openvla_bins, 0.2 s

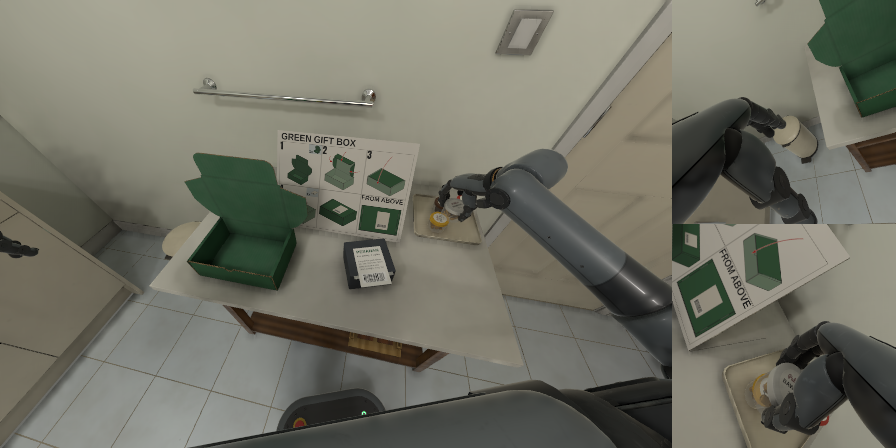R 327 -44 626, 8 61 79, -39 -71 59, 49, tips 17 12 124, 26 75 125, 6 79 125, -13 41 58. L -526 89 339, 0 67 74, 14 73 -66, 96, tips 17 13 122, 29 -106 123, 6 -107 125, -13 -40 67. Base. Head -8 48. Camera 579, 0 -67 -74

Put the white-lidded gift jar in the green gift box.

93 127 112 129 118 119 90 128 128 128 128 128 128 128 128 128 128 128 128 128 128 128 128 128 128 255 128 128 128 128 128 128 128 128 128 128 128 128 128 128 128 128 128
